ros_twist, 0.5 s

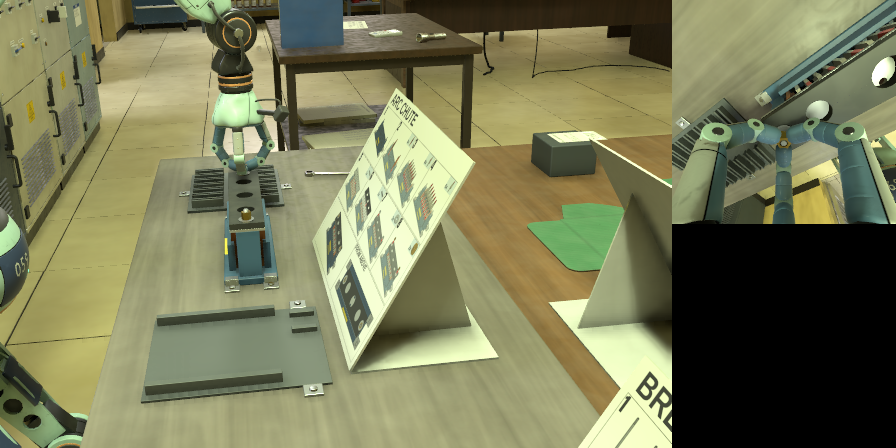R 452 103 106, 0 0 -100, -91 -41 0, 8, tips 0 -12 131, 11 5 131, -10 5 131. Base. Camera 448 -1238 530, 12 92 -37, 99 -14 -3

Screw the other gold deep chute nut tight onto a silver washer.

twist: {linear: {x: -0.001, y: 0.000, z: -0.001}, angular: {x: 0.00, y: 0.00, z: 0.71}}
gripper: {position: 0.016}
thumb: {thumb_x: 0.000, thumb_y: -0.019, thumb_z: 0.008}
index: {index_x: 0.023, index_y: 0.011, index_z: 0.011}
middle: {middle_x: -0.018, middle_y: 0.016, middle_z: 0.010}
cmd_vel: {linear: {x: 0.000, y: 0.000}, angular: {z: 0.000}}
